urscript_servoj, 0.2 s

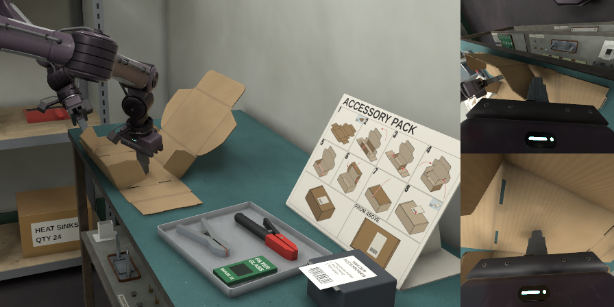R joints 77 21 -105 83 -55 -7 113, 489 -5 17, 7 23 -97, -61 78 14, 0. L joints 66 85 -113 120 -15 3 111, 364 217 38, 31 -59 -75, 9 80 -59, 0. Torso joints 782. Base. Camera 269 -1602 660, 26 90 -35, 96 -27 1
servoj([1.3440, 0.3631, -1.8250, 1.4561, -0.9661, -0.1236, 1.9764]) # right
rq_move(255) # right
servoj([1.1555, 1.4831, -1.9757, 2.0929, -0.2670, 0.0574, 1.9447]) # left
rq_move(255) # left
set_torso([0.782])
set_base([0.000, 0.000, 0.0000])

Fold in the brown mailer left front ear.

servoj([1.3352, 0.3625, -1.8311, 1.4457, -0.9563, -0.1243, 1.9686]) # right
servoj([1.2982, 1.3832, -2.0396, 2.0702, -0.3010, 0.0226, 2.0488]) # left
rq_move(252) # left
set_torso([0.781])
